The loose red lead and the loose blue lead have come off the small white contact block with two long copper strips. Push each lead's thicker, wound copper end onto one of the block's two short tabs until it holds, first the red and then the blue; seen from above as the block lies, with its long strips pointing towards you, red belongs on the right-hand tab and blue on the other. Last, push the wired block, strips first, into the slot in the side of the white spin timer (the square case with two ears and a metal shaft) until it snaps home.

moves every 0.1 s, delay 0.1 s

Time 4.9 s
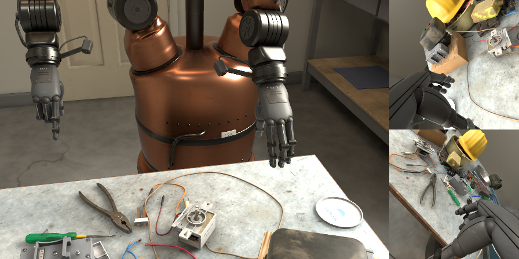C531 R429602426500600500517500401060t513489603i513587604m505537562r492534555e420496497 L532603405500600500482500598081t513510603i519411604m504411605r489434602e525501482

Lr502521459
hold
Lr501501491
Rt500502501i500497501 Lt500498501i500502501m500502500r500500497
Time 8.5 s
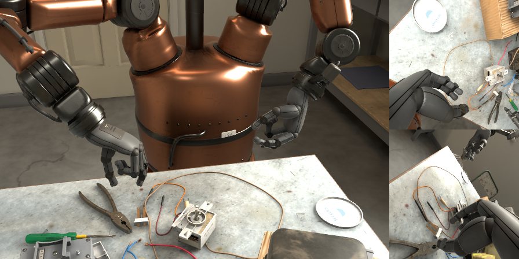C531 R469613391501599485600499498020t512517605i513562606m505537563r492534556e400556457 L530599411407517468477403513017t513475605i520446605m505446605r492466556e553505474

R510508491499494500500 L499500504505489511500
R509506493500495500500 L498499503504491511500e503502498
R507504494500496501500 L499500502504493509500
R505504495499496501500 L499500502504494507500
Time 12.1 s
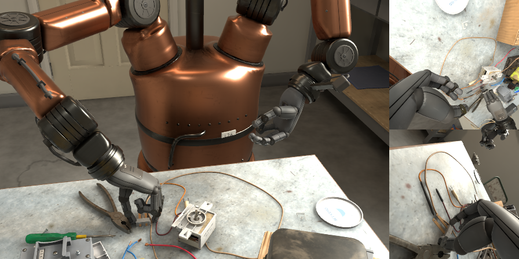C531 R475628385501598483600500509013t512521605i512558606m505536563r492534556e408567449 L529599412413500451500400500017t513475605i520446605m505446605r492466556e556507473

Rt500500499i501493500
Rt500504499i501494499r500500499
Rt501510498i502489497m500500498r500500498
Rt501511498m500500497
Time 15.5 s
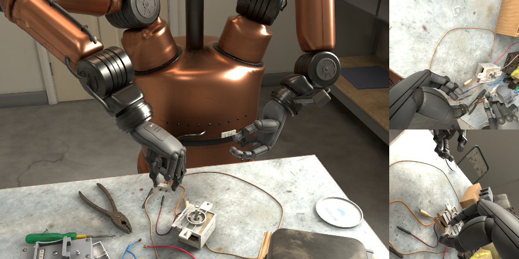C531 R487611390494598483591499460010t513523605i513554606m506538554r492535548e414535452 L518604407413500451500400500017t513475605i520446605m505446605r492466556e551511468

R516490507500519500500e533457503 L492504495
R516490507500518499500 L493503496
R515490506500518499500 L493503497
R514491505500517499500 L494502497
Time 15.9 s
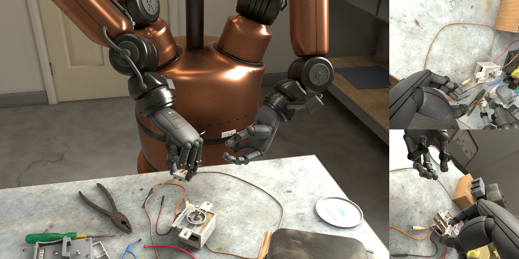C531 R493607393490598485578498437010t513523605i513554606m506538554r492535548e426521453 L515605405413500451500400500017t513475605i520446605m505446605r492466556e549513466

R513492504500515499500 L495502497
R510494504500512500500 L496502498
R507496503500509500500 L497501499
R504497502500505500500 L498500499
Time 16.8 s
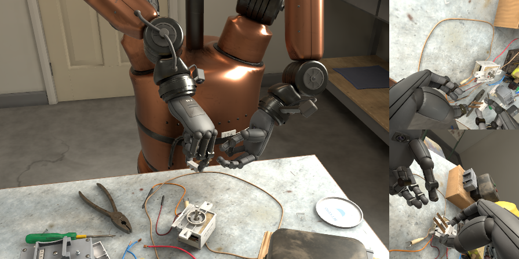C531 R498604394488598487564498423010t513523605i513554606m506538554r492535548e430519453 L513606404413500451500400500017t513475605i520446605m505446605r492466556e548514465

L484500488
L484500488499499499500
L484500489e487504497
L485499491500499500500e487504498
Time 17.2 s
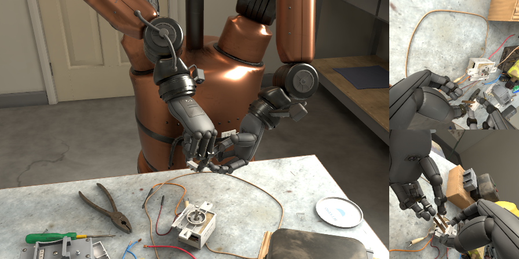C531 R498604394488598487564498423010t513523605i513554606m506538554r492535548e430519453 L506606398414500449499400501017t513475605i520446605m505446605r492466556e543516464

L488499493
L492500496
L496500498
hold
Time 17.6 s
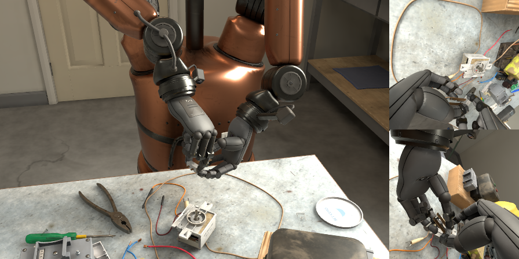C531 R498604394488598487564498423010t513523605i513554606m506538554r492535548e430520453 L502606396414500449499400501017t513475605i520446605m505446605r492466556e540517463

L500499500
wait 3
Lt500494500i500505500m500505500
hold
Li500506500m500506500
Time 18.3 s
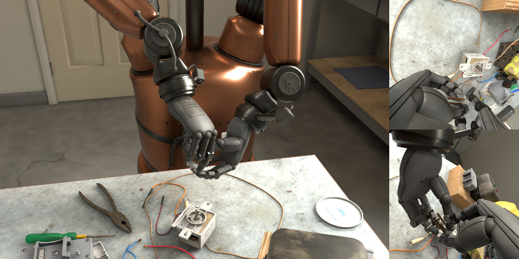C531 R498604394488598487564498423010t513523605i513554606m506538554r492535548e430520453 L502606396414500449499400501013t513473605i520448606m505448606r492466556e540517463

Lt500495500i500506500m500506500
Lt500495500i500506500m500506500
Lt500495500i500506500m500506500
Li500502499m500501499
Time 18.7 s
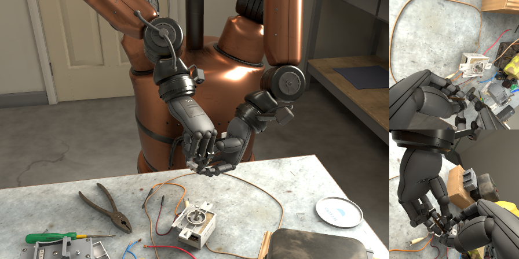C531 R498604394488598487564498423010t512523605i513554606m506538554r492535548e430520453 L502606396414500449499400501001t513468605i520454606m505455606r492466556e540517463

Lt501495498i499504498m500502498r500500499
Lt501492497m500503498r500500497
Lt501491496i499503498m500504498
Lt501490497i499505499m499505499
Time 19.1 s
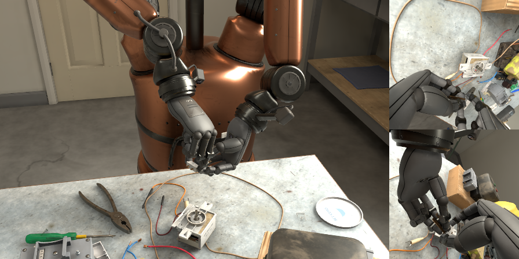C531 R498604394488598487564498423010t512523605i513554606m506538554r492535548e430520453 L502606396414500449499400501000t513466604i520456605m506456605r492466554e540517463

Lm499505498r500500498
Lt501491497r500500498
Lm500505497r500500498
Lt501490496r500500498
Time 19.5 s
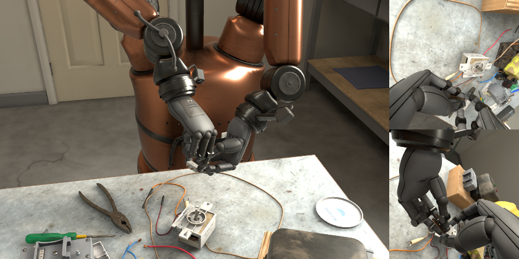C531 R498604394488598487564498423010t512523605i513554606m506538554r492535548e430520453 L502606396414500449499400501000t513466605i520457606m505457605r492466551e540517463

Lr500500498
hold
Lr500499498
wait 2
Rt501509498i501493498r500501500 Lr500499498
Rt500500501i500503501m500500501
Rt500486502i499516502m500498503r500500502
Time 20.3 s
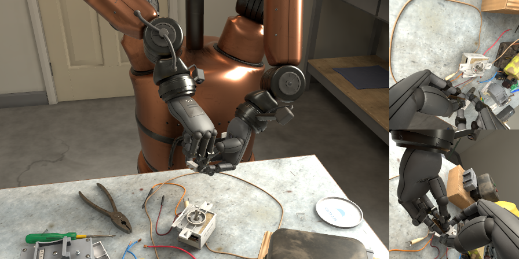C531 R498604394488598487564498423010t512523605i512555606m506538554r492535548e430519453 L502606396414500449499400501000t513466604i520457606m506457605r492465548e540517463

Rt500472500i499527500m500498505r500499504
Rt500471498i499526498m500499504r500498506
Rt500477496i501521496m500500505r500499506
Rm500501505
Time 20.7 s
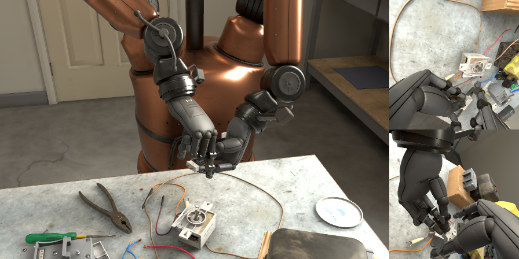C531 R498604394488598487564498423048t512498606i511581606m506536558r492534553e430519453 L502606396414500449499400501000t513466604i520457606m506457605r492464547e540517463

hold
hold
Lt501492497m499504498
Lt501493498i499503499m499503499r500500501
R499499499t501508500i500491500 L503500503
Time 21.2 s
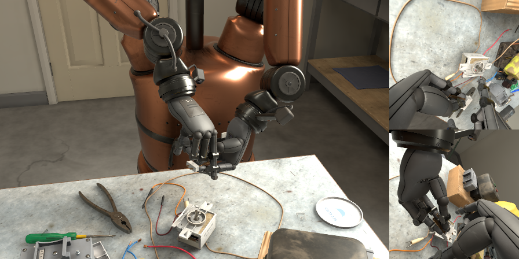C531 R498604394488598487564498423061t512490603i513589604m506537563r492534556e430520453 L502606396414500449499400501000t513466604i520457606m505457605r492464547e540517463

R498497498t501514496i500488497 L509501508
R496494497t500517489i500488493 L514501510498502499500
R495492496t500514487i500488487 L516499511496505497500
R494492494t500511490i500489490 L513497508493508495500
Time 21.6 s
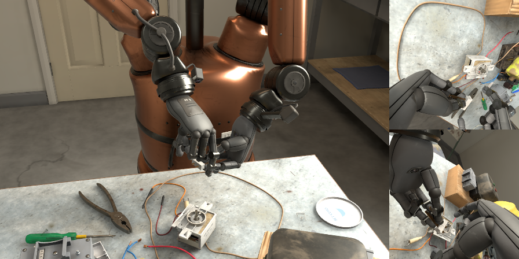C531 R497603393488598487564498423038t513505598i513575600m506537563r492534556e430518454 L506607399413500451498400503000t512466605i520457606m505457605r492464548e543516464

R492491493t501510496i501489494 L510495503490511493500
R490492492500501499500t501510498i501490498 L507494499489512492500
R489494490500502499500t501512500i501488500 L506493498489512492500
R489499488501504499500i501495500 L506493499489512492500
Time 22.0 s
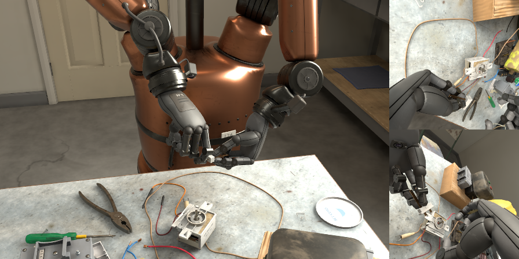C531 R494600391488598487563498423022t514516591i513564592m506537563r492534556e429517455 L510605400407503463490402516000t512466605i520457606m505457605r492464548e544515465

R488506487502506498500i501495500 L506493499489512491500
R488511486502508497500i500497500 L506494499489512491500
R488513486502508497500t499493499i500496499m500500499r500500499 L505493498489513492500
R489514486501508497500t500496500i500498500 L506493498489512492500
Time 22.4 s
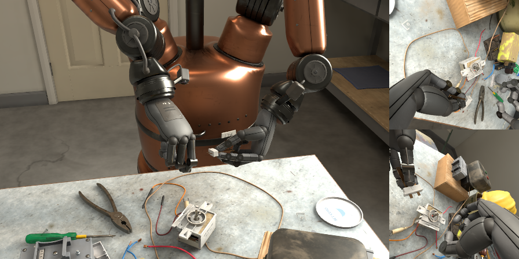C531 R488603384490599491555498417009t514525591i514555592m506537563r492534556e427521453 L512602400403512481482409537000t512466605i520457606m505457605r492464548e545513466

R489514486501508498500t500498499i500499499 L506493499489512492500e498497501
R488513486502508498500t501504499i501497499m500500499r500500499 L505493499489512492500e497497501
R489512486502508497500t501504500i500499500m500500501r500500501 L505493499489512492500
R490512488501507497500t500501500i500498500m499500500r500499500 L505493499489512492500
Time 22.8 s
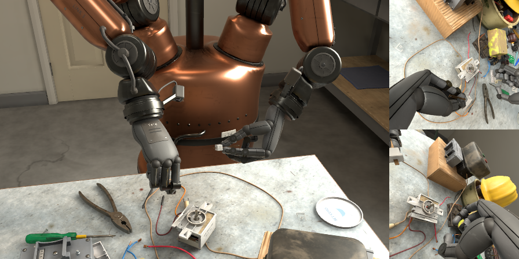C531 R483609378493600495545498411010t514523590i515553591m506537562r492534555e426526450 L515600400403522496479419554000t512466605i520457606m505457605r492464548e545512467

R490511489501507498500t500502501i499501501m500500501r500500501 L505492499489512492500
R491510489501506498500t500501500 L505493500489512492500
R492509489501506498500 L505493499489512492500
R493510492501506498500i500501500 L505493499489512492500
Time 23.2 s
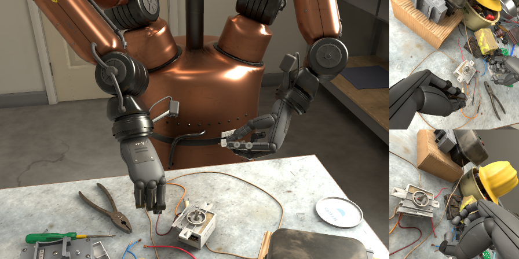C531 R479613373496600497536498407008t515525591i515553592m506537562r492534556e426530447 L517597400406534509482431570000t512466605i520457606m505457605r492464548e546511468

R494510494501505499500 L505492500489512492500
R496511495501504499500 L505492500489512492500
R498510497501504499500 L505493499489512492500
R499510499501503499500 L505493499490512491500t500493497
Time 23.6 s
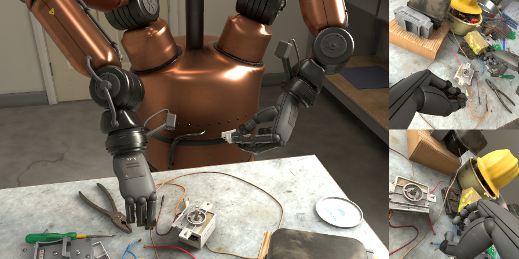C531 R477618371498600499530499405008t515525590i515554592m506537562r492534556e426533446 L519595400413546517487444582000t512466605i520457606m505457605r492464548e546510469

R499509499500502499500 L504493500490512491500
R499508500500502499500 L504493500489512492500
R500506500500502499500 L504494500490511493500
R501505500 L504495500492509495500e498498503
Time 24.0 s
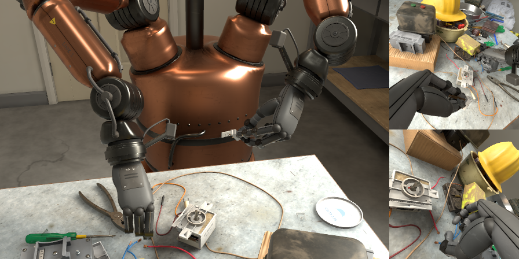C531 R477622371500600500526500403008t515525590i515554592m506537562r492534556e426536445 L522592400425561524498461592000t512466604i520457606m505457605r492464548e547508471

R500505500501501500500 L502495500494507496500
L501497500497504497500
R500500500500501500500
hold
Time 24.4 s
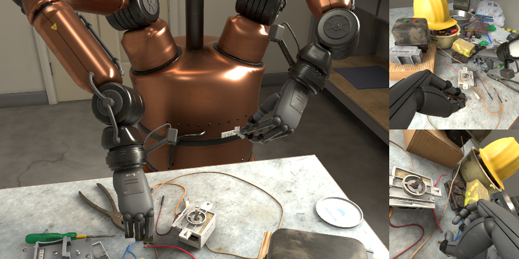C531 R477624371500600500524500403008t515525590i515554592m506537562r492534556e427537444 L523591400430567526504467594000t512466604i520457606m505457605r492464548e546507472

hold
R500505499
R501511499
R501514499 L500499500499500500500
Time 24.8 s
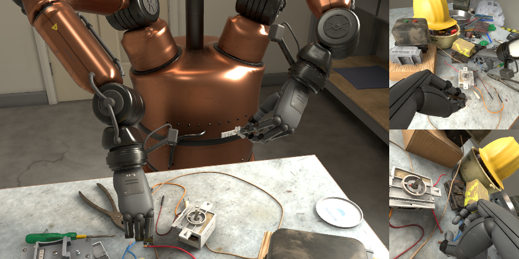C531 R477625370500600500524500403008t515525590i515554592m506537562r492534556e427539443 L523591400430567526504467594000t512466604i520457606m505457605r492464548e546507472

R501513499
R500510499 L500500501500500500500
R500507499 L500500501
R500504500
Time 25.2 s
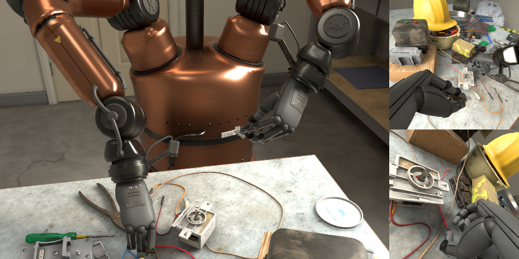C531 R477630370500600500524500403008t515525590i515554592m506537562r492534556e427541442 L523591400430567526504468595000t512466604i520457606m505457605r492464548e546507472

hold
hold
R500499500
hold
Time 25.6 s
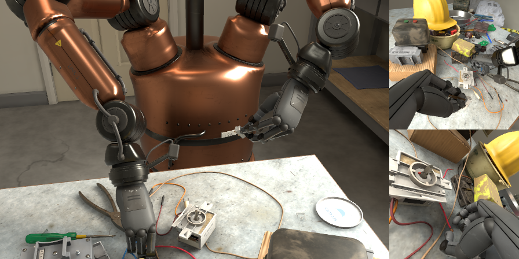C531 R477631370500600500524500403008t515525590i515554592m506537562r492534556e427542442 L523591400430567526504468595000t512466604i520457606m505457605r492464548e546507472

R500500500
hold
R500501500
R500501500
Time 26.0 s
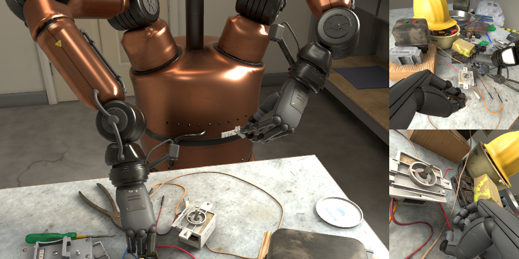C531 R477631370500600500524500403008t515525590i515554592m506537562r492534556e428542442 L523591400430567526504468595000t512466604i520457606m505457605r492464548e546507472

R500501501
R500501501
hold
R500502500
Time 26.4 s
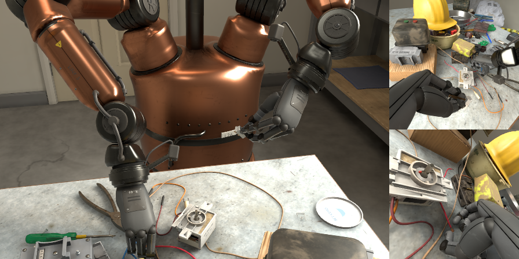C531 R477632370500600500524500403008t515525590i515554591m506537562r492534556e427543442 L523591400430567526504468595000t512466604i520457606m505457605r492464548e546507472

hold
hold
Rt500504500i500496501
R500501501
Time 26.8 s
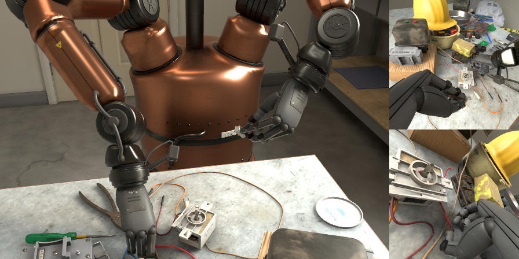C531 R477632370500600500524500403008t515525590i515554591m506537562r492534556e427543442 L523591400430567526504468595000t512466604i520457606m505457605r492464548e546507472

Rt500504500
Ri501496500
Ri501495500
Rt500502500
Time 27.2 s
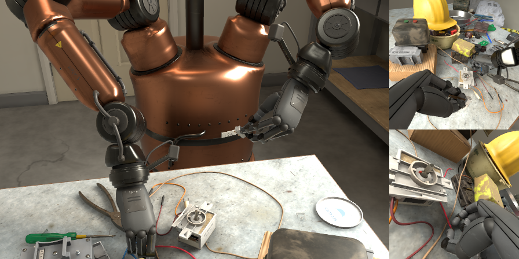C531 R477632370500600500524500403002t515529590i515549591m506537562r492534556e427543442 L523591400430567526504468595000t512466604i520457606m505457605r492464548e546507472

Rt500503500i500496500
Rt500504500i500496500
Rt500501500i500498500
Rt500501499m500500499r500500499
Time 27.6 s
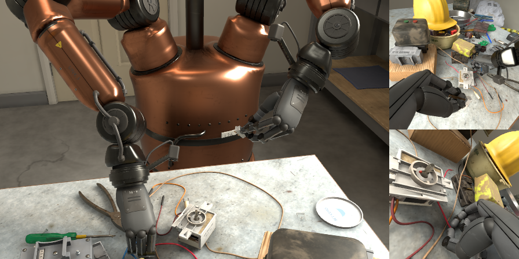C531 R477632370500600500524500403000t515531590i516545591m506537562r492534556e427543442 L523591400430567526504468595000t512466604i520457606m505457605r492464548e546507472

Rt501504498i501496498m500500497r500500497
hold
Rm500500497
Rt500503499m500500497r500500498
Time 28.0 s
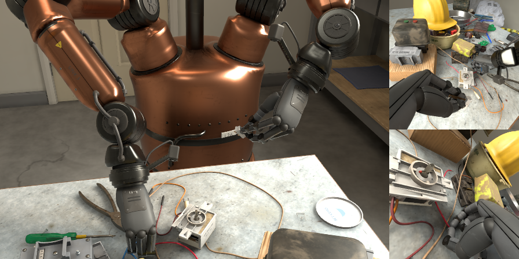C531 R477632370500600500524500403000t515532590i516543591m506537560r492534553e427543442 L523591400430567526504468595000t512466604i520457606m505457605r492464548e546507472

Rr500500498
Rm500500497r500500498
Rr500500498
hold
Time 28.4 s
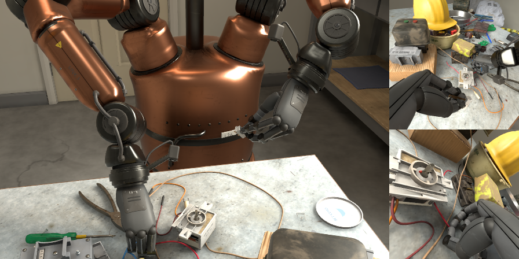C531 R477632370500600500524500403000t515532590i516543591m506537557r492534551e427543442 L523591400430567526504468595000t512466604i520457606m505457605r492464548e546507472

Rm500500498r500501498
hold
hold
hold
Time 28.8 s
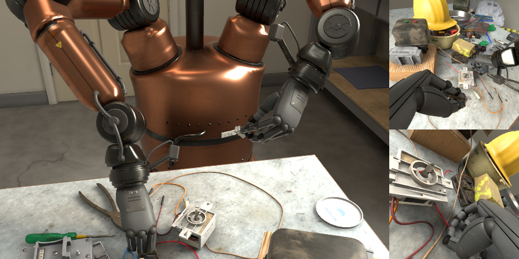C531 R477632370500600500524500403000t515532590i516543591m506537555r492535549e427543442 L523591400430567526504468595000t512466604i520457606m505457605r492464548e546507472

hold
R500498501
R500495501
R500492500t500502499r500501499
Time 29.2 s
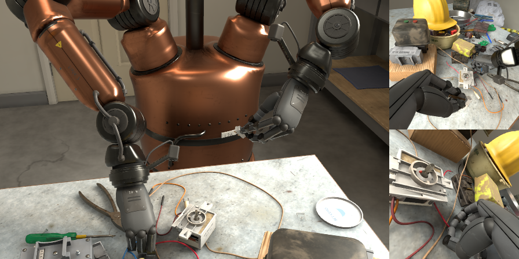C531 R477632370500600500524500403000t515532590i516543591m506537554r492535549e427542442 L523591400430567526504468595000t512466604i520457606m505457605r492464548e546507472

R500490500i500498499m500500501r500501500
R500488500r500500501
R500488500m500500502r500499502
R500488500
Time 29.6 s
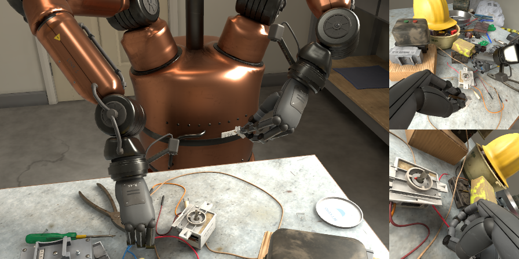C531 R477627370500600500524500403000t515532590i516543591m506537555r492536549e427539443 L523591400430567526504468595000t512466604i520457606m505457605r492464548e546507472

R500489500 Lt500494499m500504498
R500493500
R500497500
hold
